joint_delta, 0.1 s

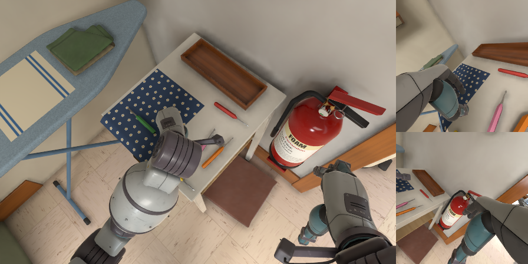R joints 92 53 -49 127 -127 97 -122, 667 -193 252, 1 0 -100, 100 0 1, 119, tips 21 -14 152, 30 130 154, 6 130 154. L joints 58 6 -19 111 -25 -115 50, 743 185 88, 5 6 -100, -66 -74 -8, 30, tips 21 -33 153, 30 -83 154, 6 -83 154. Torso joints 413. Base. Camera 537 -27 782, 32 21 -93, 41 -91 -6

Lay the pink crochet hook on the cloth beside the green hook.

Rt500500500i500500500m500500500 L495410526467355493501499t500500500m500500500
